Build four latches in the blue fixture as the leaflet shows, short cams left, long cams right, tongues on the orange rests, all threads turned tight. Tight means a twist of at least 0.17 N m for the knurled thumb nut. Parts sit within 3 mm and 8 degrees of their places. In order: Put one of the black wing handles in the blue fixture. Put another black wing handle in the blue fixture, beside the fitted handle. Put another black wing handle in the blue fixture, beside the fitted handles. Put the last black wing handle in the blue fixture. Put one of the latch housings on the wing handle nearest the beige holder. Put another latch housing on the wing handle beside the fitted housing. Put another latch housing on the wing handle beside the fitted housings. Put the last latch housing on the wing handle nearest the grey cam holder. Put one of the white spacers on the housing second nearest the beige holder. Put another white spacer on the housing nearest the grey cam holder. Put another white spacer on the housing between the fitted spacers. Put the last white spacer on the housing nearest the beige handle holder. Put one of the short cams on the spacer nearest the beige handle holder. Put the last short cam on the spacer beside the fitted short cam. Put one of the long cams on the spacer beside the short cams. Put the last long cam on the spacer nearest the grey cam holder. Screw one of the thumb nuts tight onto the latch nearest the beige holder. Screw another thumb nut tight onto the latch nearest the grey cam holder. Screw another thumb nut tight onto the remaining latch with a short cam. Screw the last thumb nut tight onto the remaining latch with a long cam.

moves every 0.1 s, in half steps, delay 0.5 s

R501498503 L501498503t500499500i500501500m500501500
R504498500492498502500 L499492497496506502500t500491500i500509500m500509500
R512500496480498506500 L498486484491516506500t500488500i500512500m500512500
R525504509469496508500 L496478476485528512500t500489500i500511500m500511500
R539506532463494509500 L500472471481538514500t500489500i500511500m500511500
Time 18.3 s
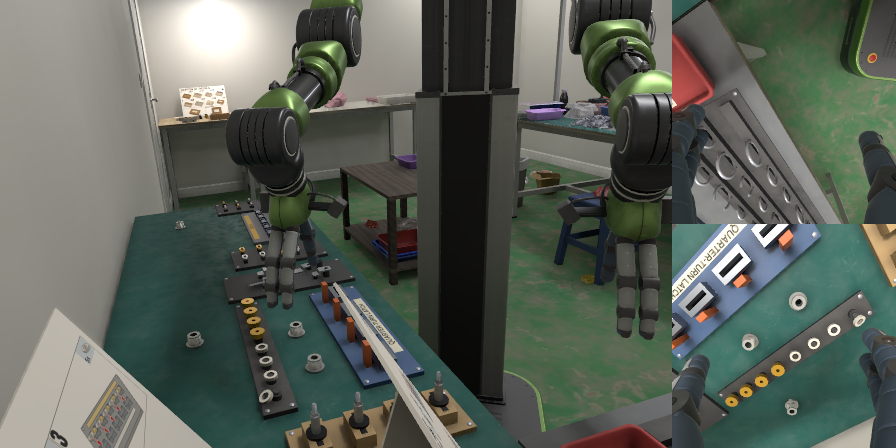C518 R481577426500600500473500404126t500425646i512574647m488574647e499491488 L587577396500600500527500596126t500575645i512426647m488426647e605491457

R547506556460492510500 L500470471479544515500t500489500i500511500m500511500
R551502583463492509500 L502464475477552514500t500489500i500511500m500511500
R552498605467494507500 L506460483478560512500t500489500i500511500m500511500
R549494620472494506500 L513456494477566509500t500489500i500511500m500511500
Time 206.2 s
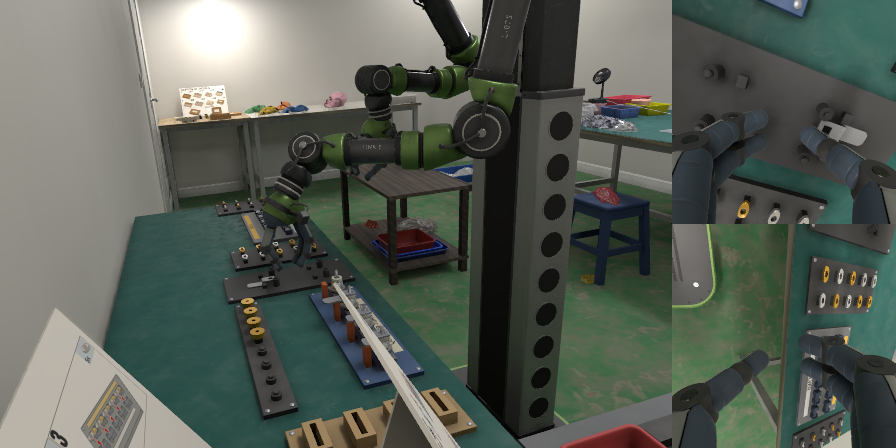C518 R514572575458588478422452460026t500478645i512521647m488521647e599514621 L469601500500600500416500446028t500523645i512478647m488478647e568535491

L483502496
L485500494
L483500493
L481500492
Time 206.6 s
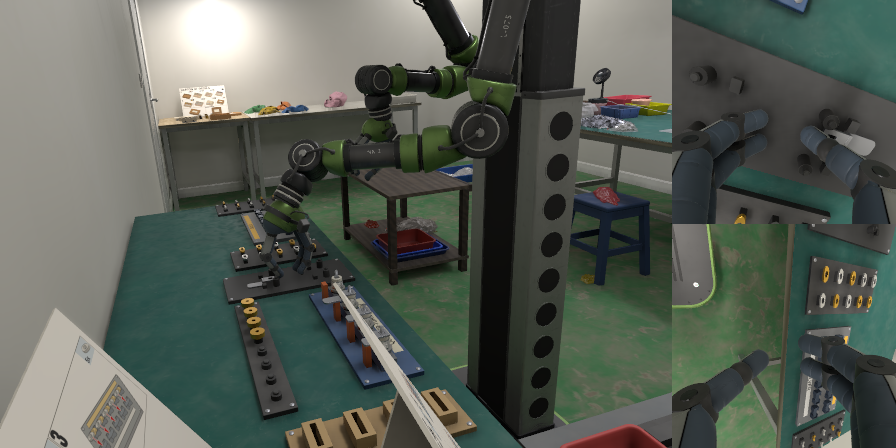C518 R514572575458588478422452460026t500478645i512521647m488521647e599514621 L469606500500600500416500446028t500523645i512478647m488478647e567535491

L480500493
L480500493
L483500496
L486498495
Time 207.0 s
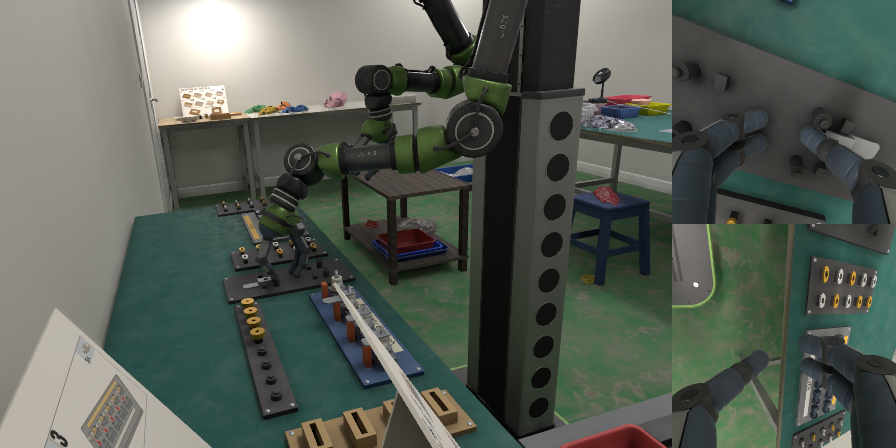C518 R514572575458588478422452460026t500478645i512521647m488521647e599514621 L466607499500600500416500446028t500523645i512478647m488478647e564534492

L491482496502496501500i500501499
L493466495502488501500
L493464495502468501500
L490476493501450498500i500499500
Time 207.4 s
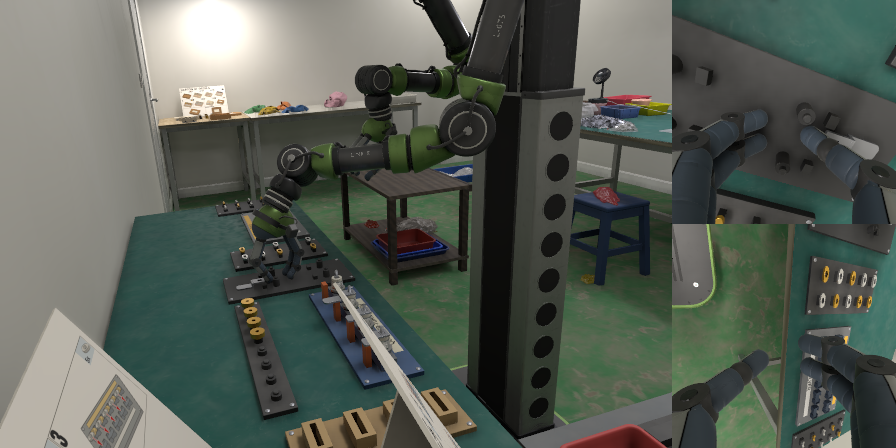C518 R514572575458588478422452460026t500478645i512521647m488521647e599514621 L463607498500600500416500446028t500523645i512478647m488478647e561534492

L486488492501436498500
L481494492501432498500
L480496491501430498500
L481496489501430498500
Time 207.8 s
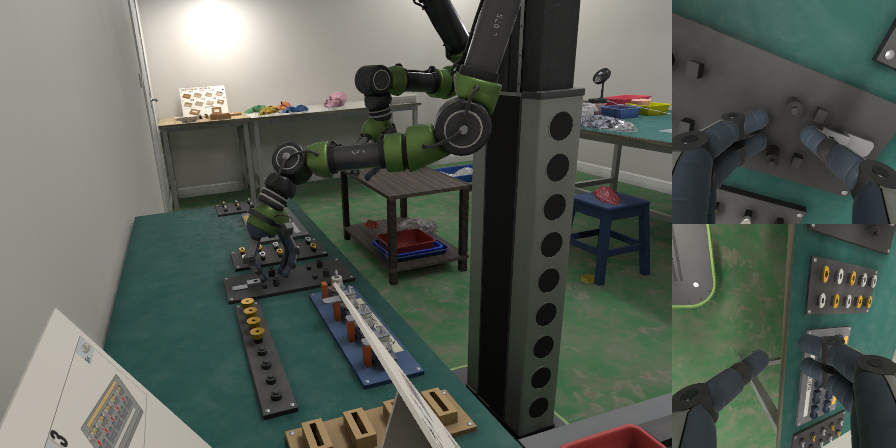C518 R514572575458588478422452460026t500478645i512521647m488521647e599514621 L460605498500600501417500445028t500523645i512479646m488478647e559533492

L482496490501430498500
L484496489501430498500
L482496490503430500500
L482496490503430500500
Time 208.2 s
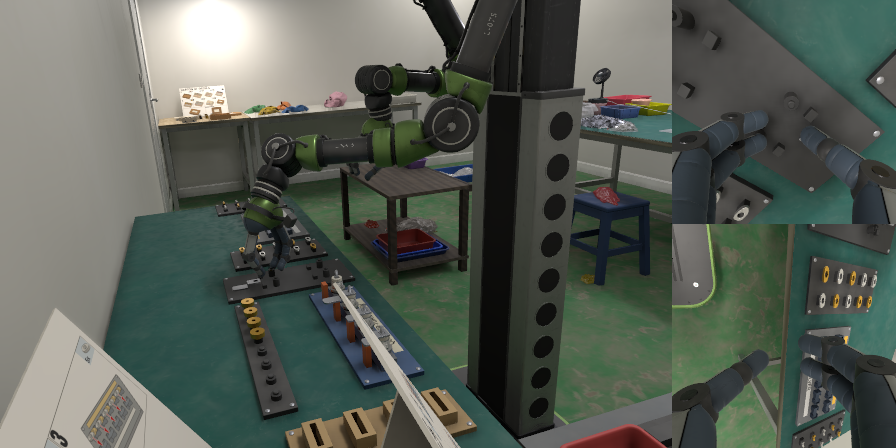C518 R514572575458588478422452460026t500478645i512521647m488521647e599514621 L458602496500600502439501421028t500523645i512478646m488478647e553531493

L484496491501432498500
L485496490501436498500
L489496492501450498500
L493496495501464498500
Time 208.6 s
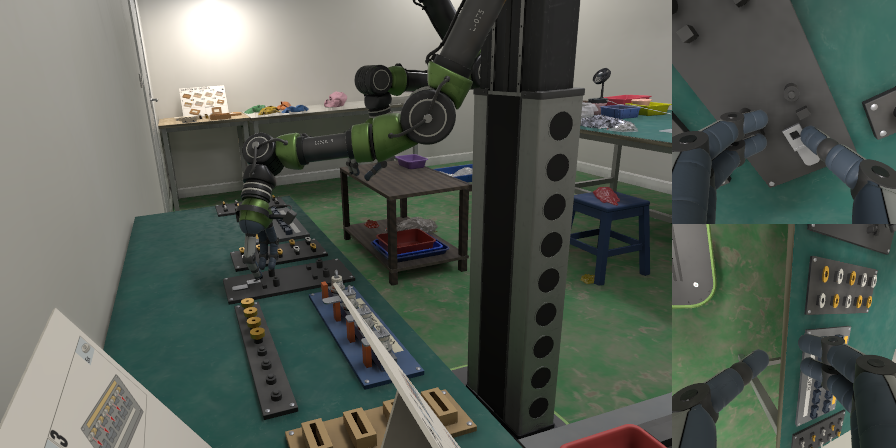C518 R514572575458588478422452460026t500478645i512521647m488521647e599514621 L454602495500600503481503402028t500523645i512478646m488478647e540526495

L498496496500480500500
hold
hold
hold
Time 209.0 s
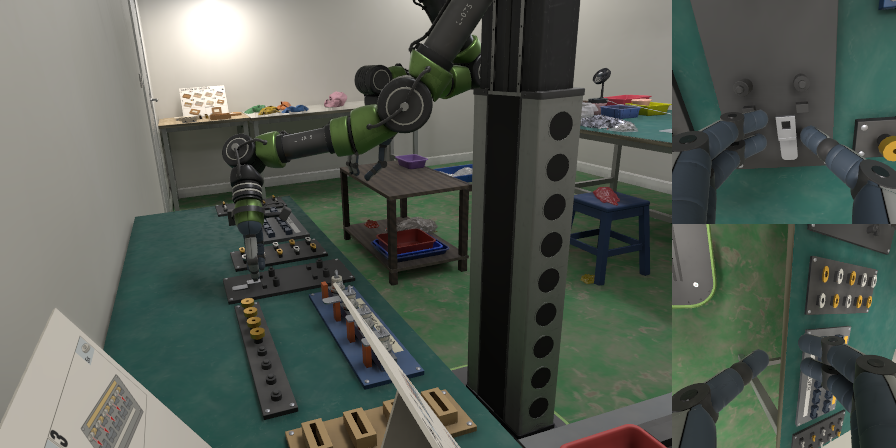C518 R514572575458588478422452460026t500478645i512521647m488521647e599514621 L452601493499600504516504401028t500523645i512478646m488478647e532521496

L503500500
L502504501502502501500
L502508501502504501500
L502512501
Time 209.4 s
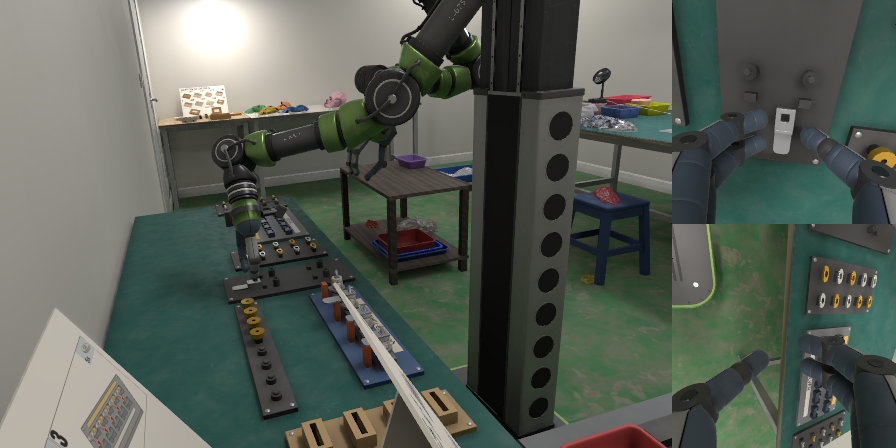C518 R514572575458588478422452460026t500478645i512521647m488521647e599514621 L450601493498600504532504405028t500523645i512478646m488478647e527518496

L503512500
L500512500
L503512500
L501512498
